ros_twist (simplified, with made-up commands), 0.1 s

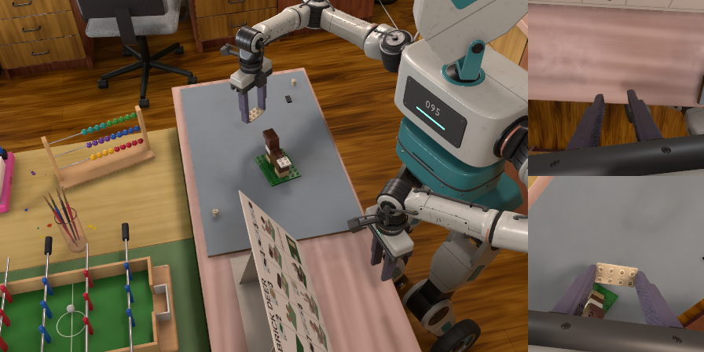R 393 -455 943, 0 -1 -100, -95 -30 0, 62. L 420 180 927, 0 0 -100, -16 -99 0, 37. Base. Camera 1040 728 2112, -34 -59 -73, -85 52 -3

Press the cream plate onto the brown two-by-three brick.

right_twist: {linear: {x: 0.006, y: 0.184, z: 0.077}, angular: {x: 0.03, y: 0.00, z: -0.73}}
right_gripper: {position: 0.052}
left_twist: {linear: {x: 0.000, y: 0.000, z: 0.000}, angular: {x: 0.00, y: 0.00, z: 0.00}}
left_gripper: {position: 0.037}
cmd_vel: {linear: {x: 0.000, y: 0.000}, angular: {z: 0.00}}
